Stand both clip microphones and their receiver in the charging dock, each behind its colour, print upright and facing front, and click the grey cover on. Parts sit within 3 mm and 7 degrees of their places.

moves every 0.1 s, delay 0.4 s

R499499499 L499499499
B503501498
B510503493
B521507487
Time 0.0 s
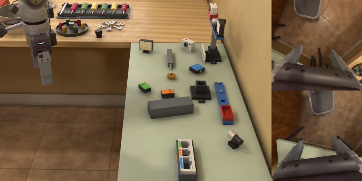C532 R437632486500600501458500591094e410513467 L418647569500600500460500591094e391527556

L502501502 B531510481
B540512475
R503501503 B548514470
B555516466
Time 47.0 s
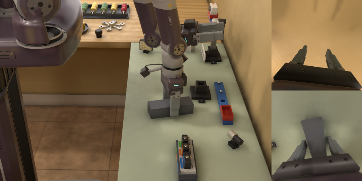C532 R530685522501600500478500598069e506563511 L573627546596483478522500597064e488575566

R499482500500500500490
R500467494
R501454483500501500500
R503452470499493500500
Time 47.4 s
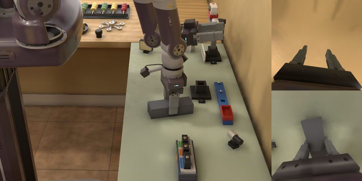C532 R530684522501600501478500597049e505563511 L573627546596483478522500597064e488575566

R504460458499478501500
R504471451499467501500
R505478447499463501500
R505484445499462500500
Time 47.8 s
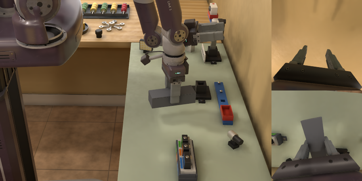C532 R531667515501600501474500597049e502547505 L573627547596482478522500597064e488575566

R505490443499462500500
R504496443499461500500
R505501445499460500500
R505508448499462500500
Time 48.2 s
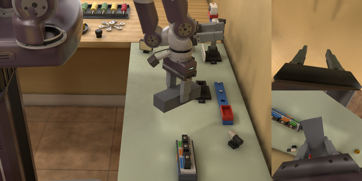C532 R534657493501600501429500571049e501538489 L573627546596483478522500597064e488575566

R504517451499467500500
R503521462499478500500
R501521478
R500516491500499499500
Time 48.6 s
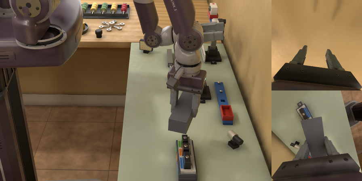C532 R536658469500600501402500520049e502540473 L573627546596483478522500597064e488575566

R499508498
R499502500
R499500501
hold
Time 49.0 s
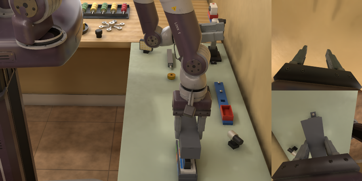C532 R538666458500600501400500502049e505548465 L573627546596483478522500597064e488575566

hold
hold
hold
hold
hold
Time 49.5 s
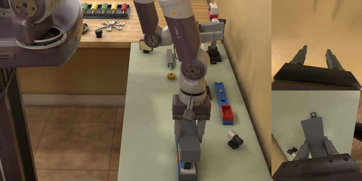C532 R537667458500600501400500502049e505549465 L573627546596483478522500597064e488575566

R499498501
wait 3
R498507501
R498515502499500500500
R499518502
R499517501500500500500
R498513501
R498509500
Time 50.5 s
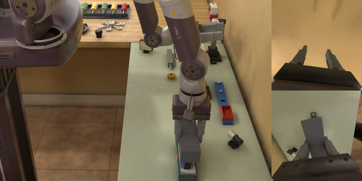C532 R537669458500600501400500502049e506551465 L573627546596483478522500597064e488575566

R499507500
R499508501
R499509501
R498511501
